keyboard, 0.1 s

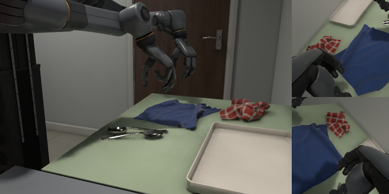R 31 194 872, -22 97 9, 98 22 0, 44, tips 17 16 123, 26 77 124, 6 77 124, -13 40 66. L 139 195 1127, -23 97 9, -68 -23 70, 44, tips 17 -16 124, 26 -77 124, 6 -78 125, -13 -40 67. Base. Camera 333, 0 26 97, 100 0 0

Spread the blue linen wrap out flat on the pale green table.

R> a2 f3 w3 e1 x1 L> f3 s1 x2 thumb 0 -2 0 index 0 2 0 middle 0 2 -1
